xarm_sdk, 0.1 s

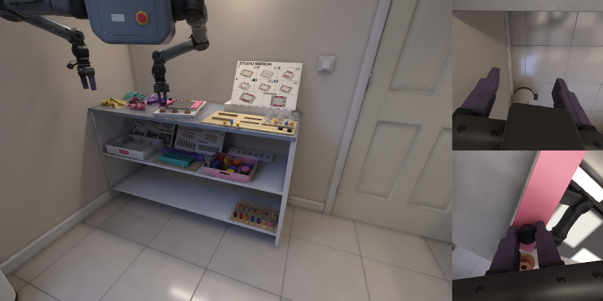R 366 23 884, 0 0 -100, 41 -91 0, 25. L 301 450 992, 0 0 -100, -53 -85 0, 76. Base. Camera -1108 -375 1239, 90 -2 -44, -2 -100 1
right.set_servo_cartesian([365.9, 23.3, 884.3, -180.0, 0.1, 24.0])
right.set_gripper_position(227)
left.set_servo_cartesian([300.7, 450.2, 991.5, -179.9, 0.0, -32.2])
left.set_gripper_position(691)
base.move(0.0, 0.0, 0.0)

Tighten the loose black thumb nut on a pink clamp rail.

right.set_servo_cartesian([365.9, 23.3, 884.3, -180.0, 0.1, -2.7])
right.set_gripper_position(0)
left.set_servo_cartesian([300.9, 450.1, 991.5, -179.9, 0.0, -32.2])
base.move(-0.1, -0.2, 0.0)
